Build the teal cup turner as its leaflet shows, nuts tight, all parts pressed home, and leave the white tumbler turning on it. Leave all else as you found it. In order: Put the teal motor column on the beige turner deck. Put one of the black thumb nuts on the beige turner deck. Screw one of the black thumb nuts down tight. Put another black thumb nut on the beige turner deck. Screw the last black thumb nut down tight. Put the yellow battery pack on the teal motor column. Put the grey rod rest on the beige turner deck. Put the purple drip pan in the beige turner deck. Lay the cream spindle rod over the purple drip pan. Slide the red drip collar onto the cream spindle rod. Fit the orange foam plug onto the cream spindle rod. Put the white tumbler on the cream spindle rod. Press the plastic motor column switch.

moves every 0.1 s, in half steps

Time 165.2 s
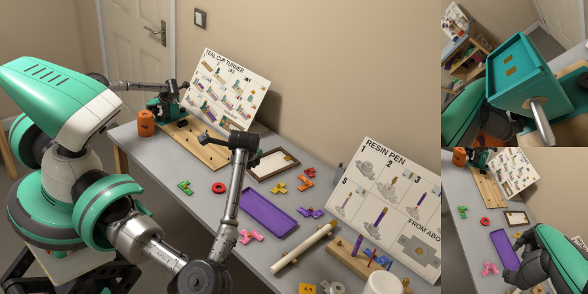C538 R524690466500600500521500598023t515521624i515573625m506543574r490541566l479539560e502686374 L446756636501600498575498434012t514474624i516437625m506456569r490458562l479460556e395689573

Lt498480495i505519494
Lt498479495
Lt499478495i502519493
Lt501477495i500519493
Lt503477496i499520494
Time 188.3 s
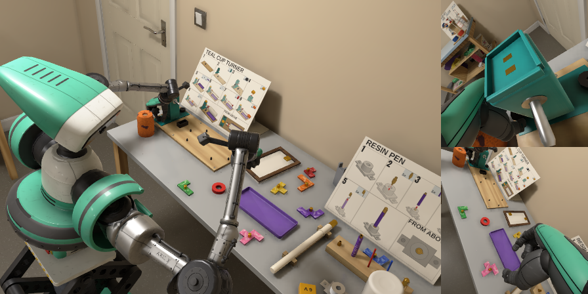C538 R524690466500600500521500598023t515521624i515573625m506543574r490541566l479539560e502686374 L446757636501600498575498434013t517474624i515437625m506456569r490458562l479460556e395689573

Lt497482495i504518494
Lt497481495
Lt498480495i503518494
Lt499479495i503519493
Lt500478495
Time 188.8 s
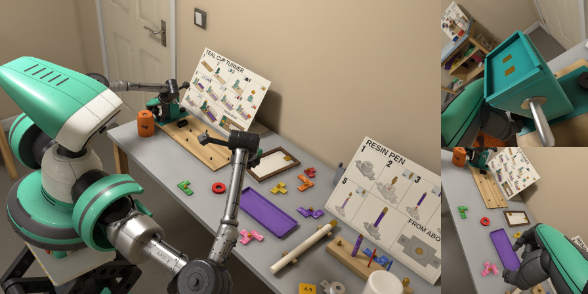C538 R524690466500600500521500598023t515521624i515573625m506543574r490541566l479539560e502686374 L446757636501600498575498434011t510473624i519438625m506456569r490458562l479460556e395689573

Lt501477496i501519494
Li499519494
Lt505479496
Lt497498500i503501500
Lt496502500i504497500
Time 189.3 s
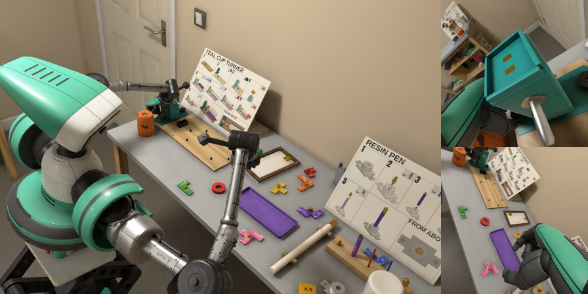C538 R524690466500600500521500598023t515521624i515573625m506543574r490541566l479539560e502686374 L446757636501600498575498434002t501467624i530444625m506456569r490458562l479460556e395689573

Lt497503500i503496500
Lt503505500i498494500
Lt510508500i490492500
Lt516508500i485493500
Lt515504500i487497500
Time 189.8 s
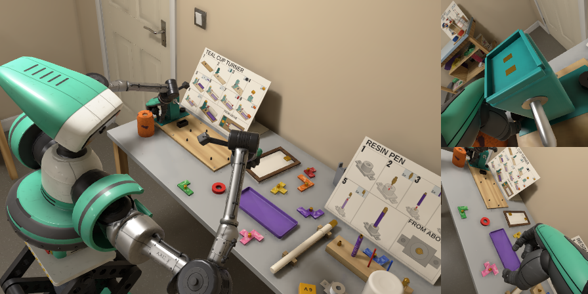C538 R524690466500600500521500598023t515521624i515573625m506543574r490541566l479539560e502686374 L446757636501600498575498434016t508476624i522434625m506456569r490458562l479460556e395689573

Lt509496499i493504499
L500500500t503487497i499513497
Lt501480495i502519495
Lt497481496i503518495
hold
